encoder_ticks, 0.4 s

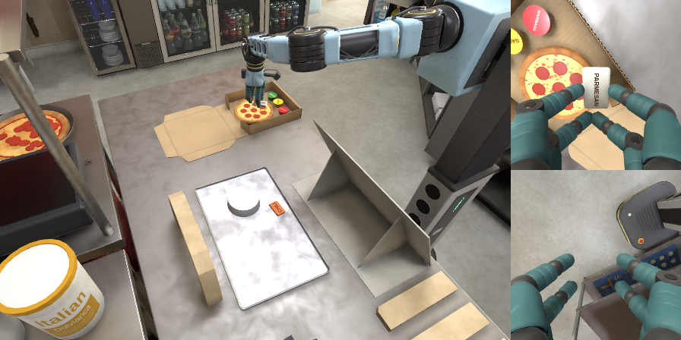R joints 79 63 -95 124 77 -81 -88, 382 -215 162, 0 0 -100, -87 50 0, 46, tips 19 -31 131, 19 31 131, -19 31 131, -19 -31 131. L joints 74 75 -94 80 89 -71 -34, 451 495 115, -1 0 -100, -78 63 1, 25, tips 18 21 130, 19 -20 130, -19 -10 129, -19 1 128. Torso joints 840. Base. Camera -440 944 811, 61 -31 -73, -45 -89 0
2944,2769,973,3464,2926,1129,1047,46,19,-31,131,19,31,131,-19,31,131,-19,-31,131,2892,2902,978,2959,3065,1242,1666,25,18,21,130,19,-20,130,-19,-10,129,-19,1,128,840,0,0,2048

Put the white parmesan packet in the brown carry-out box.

2944,2770,972,3465,2926,1130,1047,46,19,-32,131,19,30,131,-19,31,131,-19,-30,131,2902,2621,965,2741,3069,1245,2080,10,18,11,127,19,-5,125,-19,0,125,-19,-8,123,840,0,0,2048
